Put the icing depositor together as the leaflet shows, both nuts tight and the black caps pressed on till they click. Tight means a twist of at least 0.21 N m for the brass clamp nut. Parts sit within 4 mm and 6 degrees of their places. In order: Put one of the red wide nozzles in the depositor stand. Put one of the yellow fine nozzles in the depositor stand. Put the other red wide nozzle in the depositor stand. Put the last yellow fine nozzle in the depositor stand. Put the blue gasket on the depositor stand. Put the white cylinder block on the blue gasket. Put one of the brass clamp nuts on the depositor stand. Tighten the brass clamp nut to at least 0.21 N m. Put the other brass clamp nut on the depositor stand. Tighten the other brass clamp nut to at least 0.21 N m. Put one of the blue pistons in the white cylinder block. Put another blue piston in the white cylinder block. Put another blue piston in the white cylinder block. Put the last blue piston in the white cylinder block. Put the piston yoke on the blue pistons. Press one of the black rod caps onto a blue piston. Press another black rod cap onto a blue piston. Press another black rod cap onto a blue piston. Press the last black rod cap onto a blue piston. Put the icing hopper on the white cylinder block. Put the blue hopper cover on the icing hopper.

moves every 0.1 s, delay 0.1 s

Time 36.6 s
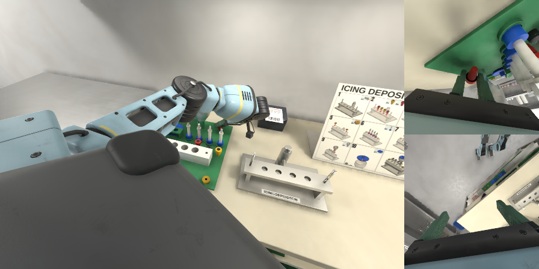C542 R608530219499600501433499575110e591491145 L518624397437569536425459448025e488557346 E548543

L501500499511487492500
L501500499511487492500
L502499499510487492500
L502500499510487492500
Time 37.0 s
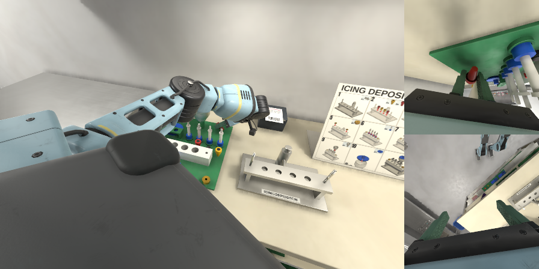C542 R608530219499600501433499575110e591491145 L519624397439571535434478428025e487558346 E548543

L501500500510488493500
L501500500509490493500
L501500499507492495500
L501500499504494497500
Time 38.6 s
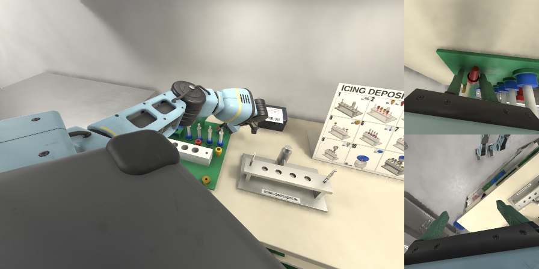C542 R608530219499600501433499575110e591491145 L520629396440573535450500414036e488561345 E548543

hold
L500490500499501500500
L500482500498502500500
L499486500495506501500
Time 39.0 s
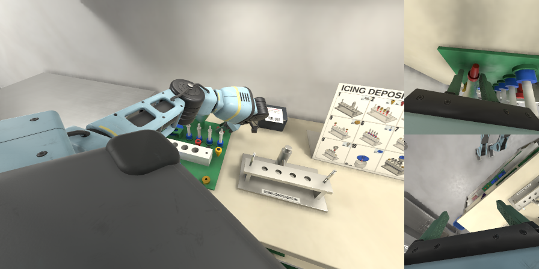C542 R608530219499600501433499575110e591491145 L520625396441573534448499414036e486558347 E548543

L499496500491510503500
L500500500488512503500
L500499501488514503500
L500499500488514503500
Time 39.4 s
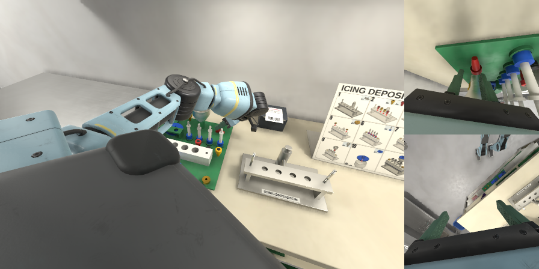C542 R608530219499600501433499575110e591491145 L520624396444576533434483427036e484557348 E548543

L500499500488514503504
L500499500488514502500
L500499500489514502497
L500499501489514502500e496494503
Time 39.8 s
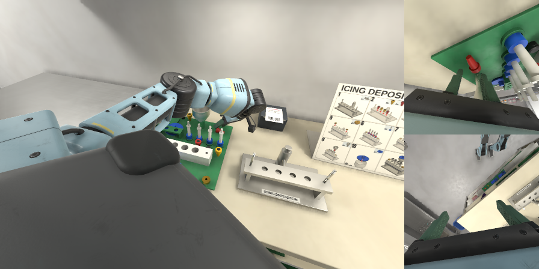C542 R608530219499600501433499575110e591491145 L520623396447579531423470444040e482556349 E548543

L500499500489515502500
L499499500489515502500
L499499500489515502500
L500500500490515502500
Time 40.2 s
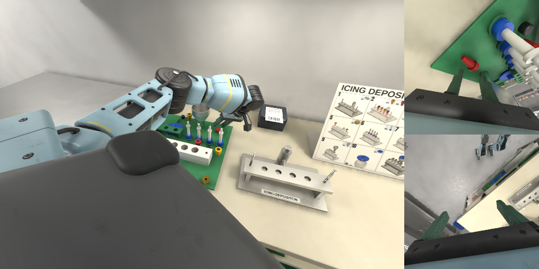C542 R608530218499600501433499575110e590491145 L519622396452583529414460469037e479553350 E548543

L500499500490515502500
L500499500490515502500
L500499500490515502504
L500499500490515502500
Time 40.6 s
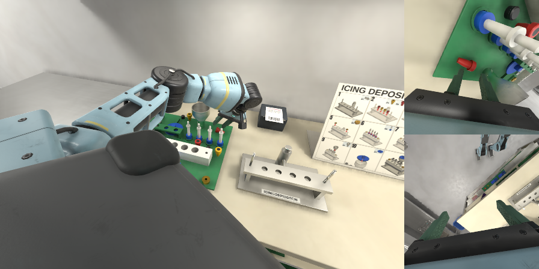C542 R608530218499600501433499575110e590491145 L519622396456586526411454501041e476553351 E548543

L500499501490515501497
L499499501491516501500
L499499500491516501500e495495501
L500499500491516501500
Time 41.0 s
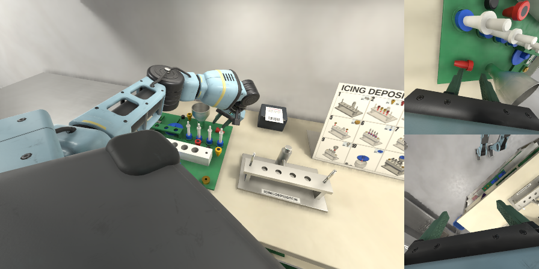C542 R608530219499600501433499575110e591491145 L519622397460589523416454529038e474552351 E548543

L500499500491516501500
L499501499491516501500
L500499500492516501504
L500498501492517500500
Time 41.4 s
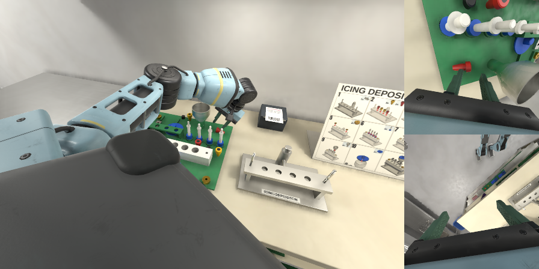C542 R608530219499600501433499575110e591491145 L519622397464591521427459555041e472551352 E548543

L500499500492517500500
L500499500492516500500
L500499500492516501500
L500499500493517501500
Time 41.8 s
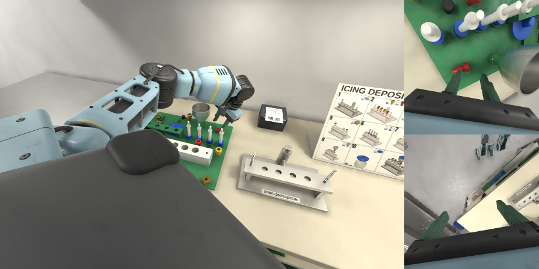C542 R608530219499600501433499575110e591491145 L519621397469593518442466574042e470551352 E548543

L500499500493517500503e495496502
L500499501493517499500
L499499500493517499497
L500498500494517500500
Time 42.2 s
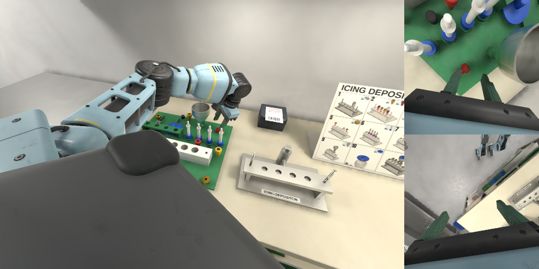C542 R607530218499600501433499575110e590491145 L519620397473595516464475590045e467549353 E548543

L500499500494517500500
L500499500494517499500
L500499500494517499500
L500499500494518499500
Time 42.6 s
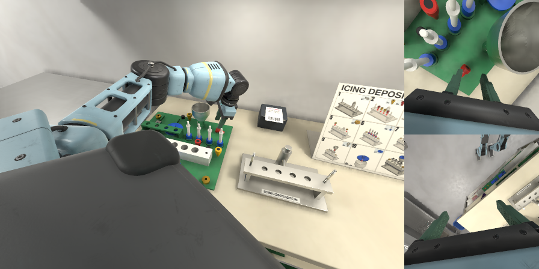C542 R608530218499600501433499575110e590491145 L519620397478597513489484598041e465549353 E548543

L500499500494518499500
L499499500495517499500e497497501
L499499500495517499500
L500498501495518499500
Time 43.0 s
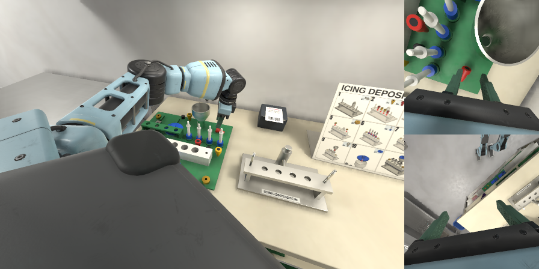C542 R608530218499600501433499575110e591491145 L519619397483598510520494598041e462549354 E548543

L500500500495517499500
L500499500496517498500
L500499500497515498500
L500499500498511499500
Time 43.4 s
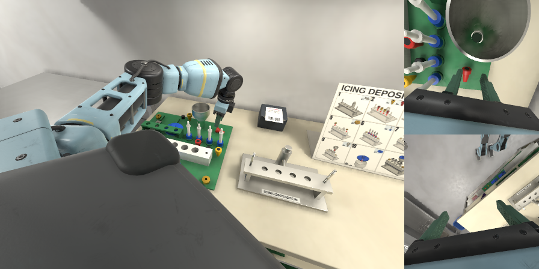C542 R608530218499600501433499575110e591491145 L519619397487599507544499590041e460549354 E548543

L500499500498508499500
L500500500
hold
L500500500500500500500
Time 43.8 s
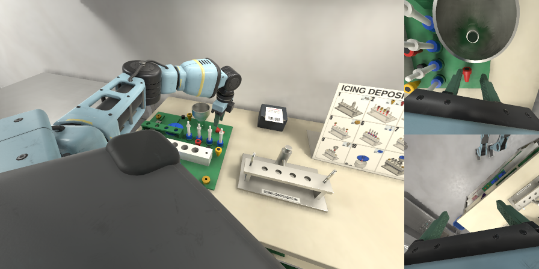C542 R608530218499600501433499575110e591491145 L519619397489599506550500586041e460549354 E548543

hold
L500500500
L499502498500496500500
L498505496500492500500
L497506495500490500500
L497507495500489500500
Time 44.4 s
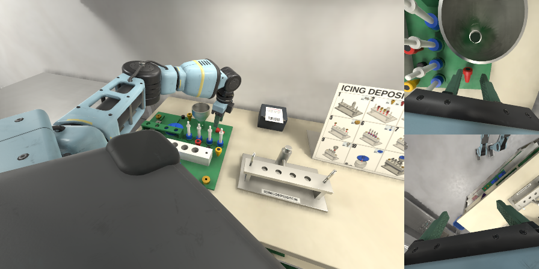C542 R608530218499600501433499575110e591491145 L518620396488599506545500589041e459550354 E548543

L497511496500491500500
L497516498500495500500e501503500
L497518500
L498516501
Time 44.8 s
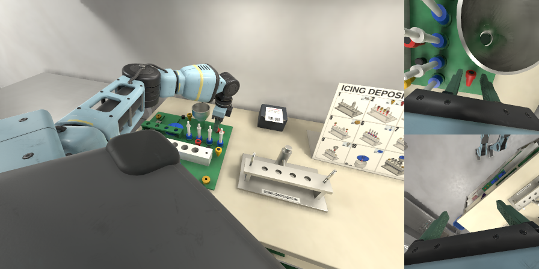C542 R608530219499600501433499575110e591491145 L517625394488599504533500594041e459551354 E548543

L499510501
hold
hold
L500500499500500500473
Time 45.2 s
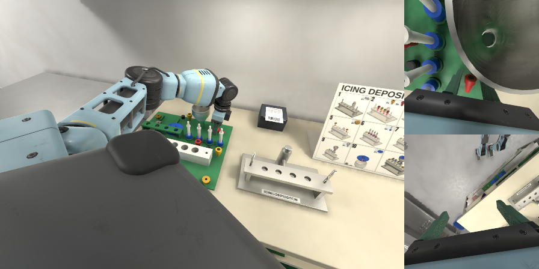C542 R608530218499600501433499575110e591491145 L517629395488599504533500594041e459553354 E548543

hold
hold
hold
hold
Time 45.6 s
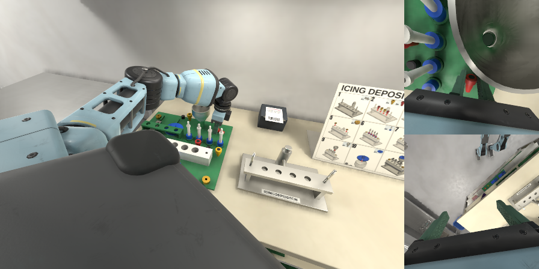C542 R608530219499600501433499575110e591491145 L517629394488599504533500594025e459553354 E548543

hold
L500489500
L500476500
L502464498501501499500
L505460495502504499500
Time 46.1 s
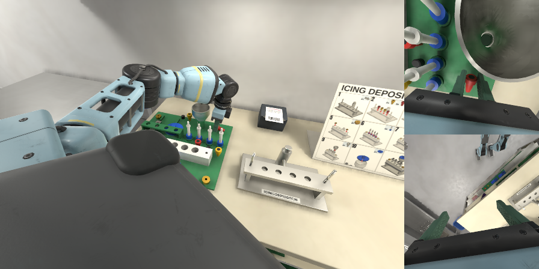C542 R608530218499600501433499575110e591491145 L517622394488599505533500594025e457549354 E548543

L511466489505508497500
L517477483507512496500e490486500
L519485481509514496500
L520488481510514497500
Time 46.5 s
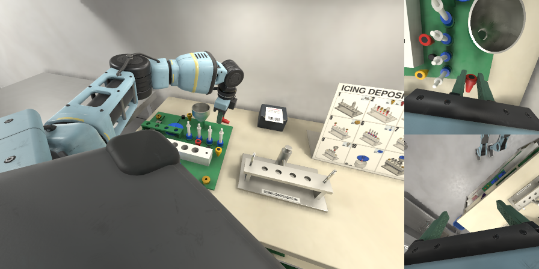C542 R608530218499600501433499575110e591491145 L521610390493599513544491589025e453545354 E548543

L520491481510514497500
L520493481510514497500
L520494480510514497500
L520493480510514498500
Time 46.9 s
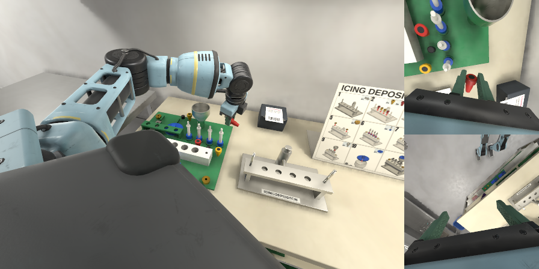C542 R608530218499600501433499575110e591491145 L530605381502596529561476575025e452542354 E548543

L519493481511513499500
L519493481512513500500e511494499
L520493480512513500500e513493499
L520493480512513500500e515495499
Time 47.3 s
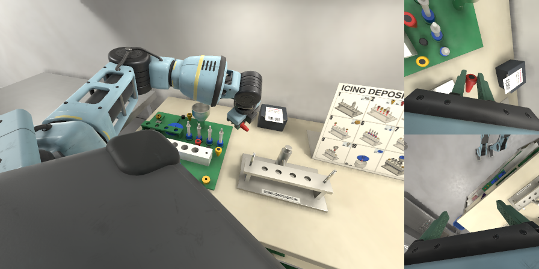C542 R608530219499600501433499575110e591491145 L539602372511590543575464556025e456541354 E548543

L519495480512512501500e516497499
L520492481513512501500e520496497
L520492480513512502500
L519493480513511502500
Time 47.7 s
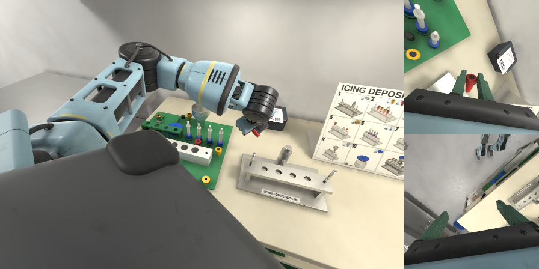C542 R608530218499600501433499575110e591491145 L547599364520580556584456532025e463539353 E548543

L519494480514510502500
L520493480514510503500
L519492480514510504500
L519492479514510504500
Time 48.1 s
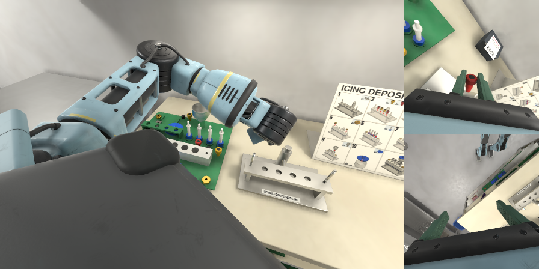C542 R608530219499600500433499575110e591491145 L556596355528568568589455509025e474538351 E548543

L519492479514509504500e530492488
L519492480515508504500e531492486
L519492480515507504500e531494485
L519493479515507505500
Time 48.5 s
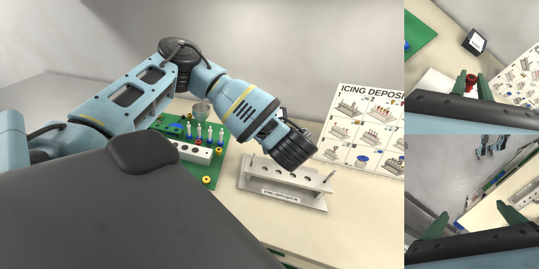C542 R608530219499600501433499575110e591491145 L565593346535553577591461486025e488535346 E548543

L519492479515507505500
L519491479516506505500
L518494479516505506500
L518497478516505506500
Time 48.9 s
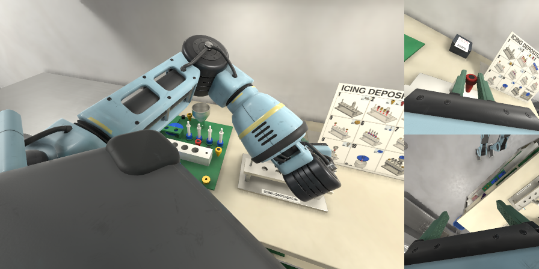C542 R608530219499600501433499575110e591491145 L573589336539537584591474469025e501533338 E548543

L518501479516505506500
L518505480516504506500
L516515481514503505500
L513523484511502504500e524518473
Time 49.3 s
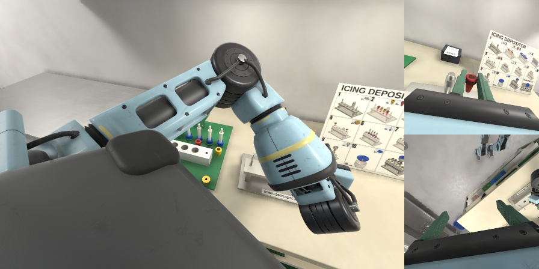C542 R608530219499600501433499575110e591491145 L581589327543519588590492458025e515535326 E548543

L508524490507501503500
L504519496503501501500
L501512499
hold
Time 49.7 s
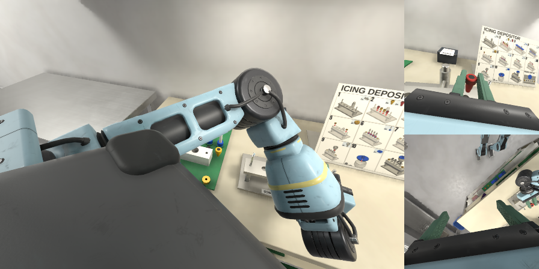C542 R608530219499600501433499575110e591491145 L585599322544510589590501456025e522543318 E548543

hold
L500500500
L500501500
L500507501500500501500
L500512501
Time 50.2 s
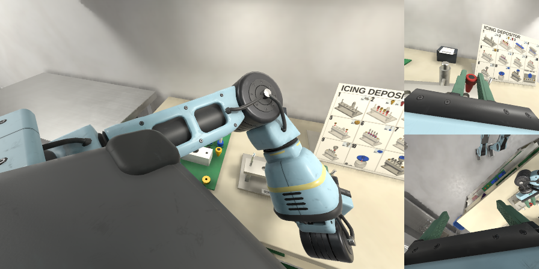C542 R608530219499600501433499575110e591491145 L586600322544511589589501455025e522544318 E548543

L500511501
L499508500
L499507500
L500507500
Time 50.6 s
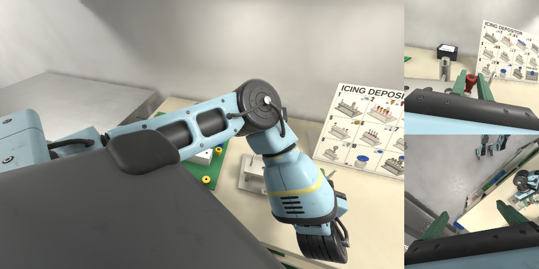C542 R608530219499600501433499575110e591491145 L585604322544511589589501455025e523547317 E548543

L500509500
L500513500
L500515500
L500514500
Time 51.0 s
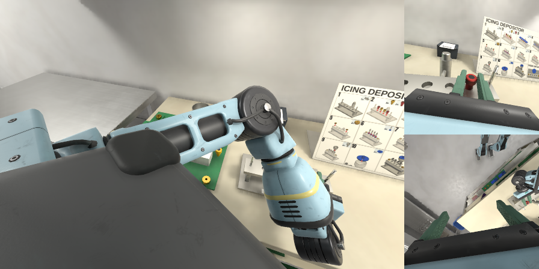C542 R608530219499600501433499575110e591491145 L585609323544511589589502455025e523550317 E548543

L500509500
hold
hold
hold
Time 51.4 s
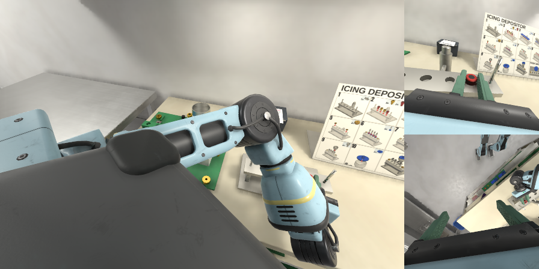C542 R608530219499600501433499575110e591491145 L586612323544511589589501455025e523553316 E548543

hold
L500501500500500500515
L500501500500500500513
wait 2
L500500500
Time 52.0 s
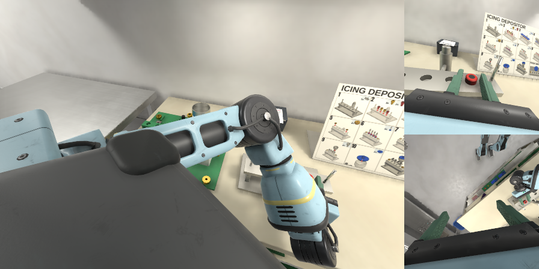C542 R608530219499600501433499575110e591491145 L586613323544510589589501455038e523553316 E548543

hold
hold
L500488500
L500475500
L500463500e497470506
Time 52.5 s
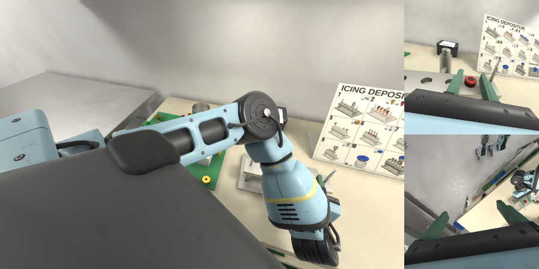C542 R608530219499600501433499575110e591491145 L585607322545511589589501455038e523549317 E548543

L498457502499500500500
L492457509495499498500
L484464517490499495500
L477479523486499493500
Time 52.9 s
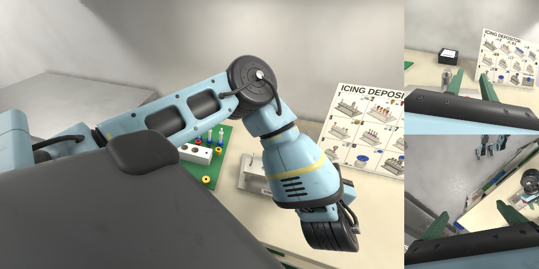C542 R608530219499600501433499575110e590491145 L583591325544515588590497456038e519538322 E548543

L474493526485498493500
L474500527484497493500e462493531
L474502527484497492500e459496530
L473503526484496493500e457498528
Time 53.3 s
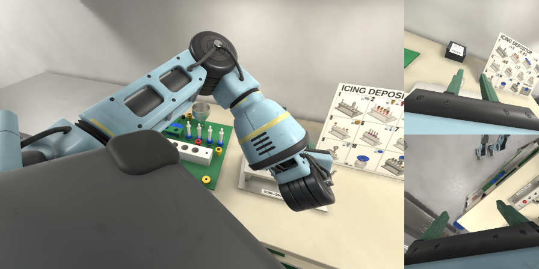C542 R608530219499600501433499575110e591491145 L572588336544531584589477462038e503531336 E548543

L473504526484496493504e455500525
L474501526484496493500
L473502526484495494500
L473504526484494494497
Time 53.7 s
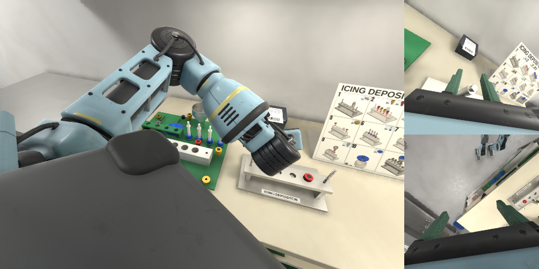C542 R608530219499600501433499575110e591491145 L559589348543546578588459476042e482531347 E548543

L474503526484494494500
L473502526484494495500
L472502526484493495500e454501504
L472502525484492495500
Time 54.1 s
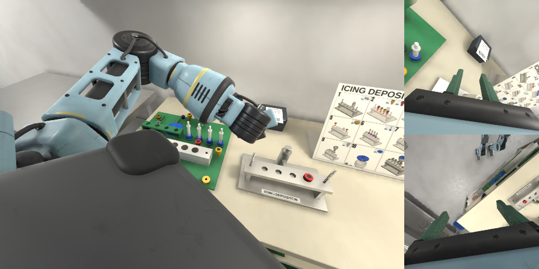C542 R608530219499600501433499575110e591491145 L547590359540561568586448496039e460533353 E548543

L473502525484492496500
L473502525485492496504
L473502525485491496500
L473501526485491497500
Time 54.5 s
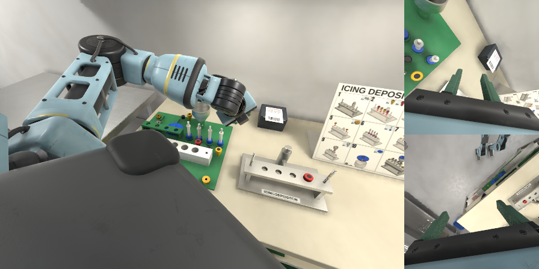C542 R608530219499600501433499575110e591491145 L534591372536575555580444523043e438536352 E548543

L473501525485491497500
L472502525485490498500
L472502525485490498500e480500494
L473502524485490498503e485500495
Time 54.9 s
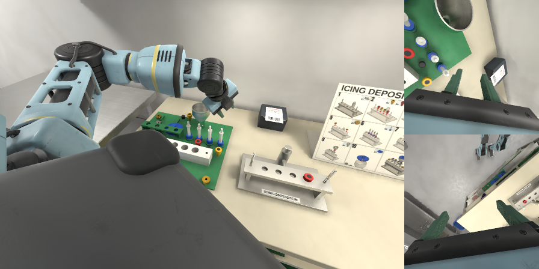C542 R608530219499600501433499575110e591491145 L523592382533584544574448544043e429538350 E548543

L473501524486489499500
L472501525486489500496
L473500525486489500500
L472501524485489501500
